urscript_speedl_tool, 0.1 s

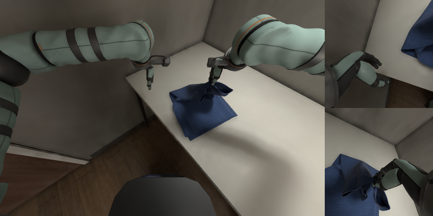R 193 302 314, -2 99 -11, 12 11 99, 0, tips 11 29 105, 18 41 105, 2 41 105. L -52 334 334, 0 97 -26, 0 -26 -97, 42, tips 13 -12 104, 18 -66 105, 3 -67 105. Base. Head 0 42. Camera 1231, 0 84 53, 100 0 0

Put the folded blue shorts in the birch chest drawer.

speedl(in_tool([-0.028, -0.047, 0.042, -0.06, -0.03, 0.01]), a=5) # right
rq_move(255) # right
set_thumb([0.000, 0.000, 0.000]) # right
set_index([0.000, 0.000, 0.000]) # right
set_middle([0.000, 0.000, 0.000]) # right
speedl(in_tool([0.000, 0.000, 0.000, 0.00, 0.00, 0.00]), a=5) # left
rq_move(123) # left
set_thumb([0.000, 0.000, 0.000]) # left
set_index([0.000, 0.000, 0.000]) # left
set_middle([0.000, 0.000, 0.000]) # left
set_base([0.000, 0.000, 0.00])
set_head([0.00, 0.00])
